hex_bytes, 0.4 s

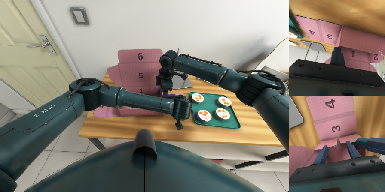R 104 451 418, 1 100 1, 6 1 -100, 58. L 111 447 348, -3 73 68, -100 1 -6, 0. Base. Head 0 49. Camera 534, 0 75 66, 100 0 0

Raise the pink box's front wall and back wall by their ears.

83F7F18147FF8108027FA7FA8AB700800800800FFC800800800800800
